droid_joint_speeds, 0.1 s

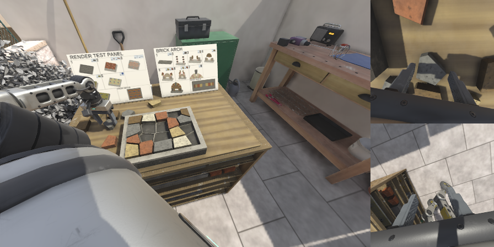R joints 97 86 -89 117 -86 97 -102, 345 -383 208, 0 0 -100, -72 -70 1, 58. L joints 112 112 -126 87 -98 75 14, 211 626 42, -1 0 -100, -58 81 1, 66. Torso joints 444. Base. Head 37 47. Camera 103 48 496, 54 41 -73, 60 -80 0

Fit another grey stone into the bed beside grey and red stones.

[0.00, 0.00, 0.00, 0.00, 0.00, 0.00, 0.00, 0.47, 0.00, 0.00, 0.00, 0.00, 0.00, 0.00, 0.00, 0.81, 0.000, 0.000, 0.000, 0.00, 0.00, 0.00]
